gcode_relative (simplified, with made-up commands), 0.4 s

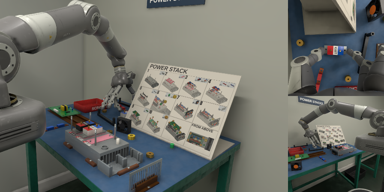R 743 81 58, -12 -36 -93, -95 30 0, 68, tips 0 -47 176, 30 124 157, 0 44 178, -30 125 156. Base. Camera -194 -564 391, 84 49 -24, 52 -85 6

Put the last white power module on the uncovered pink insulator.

G91 G1 X0.3 Y0.3 Z-23.3 A0.0 B0.0 C0.0 S69.0
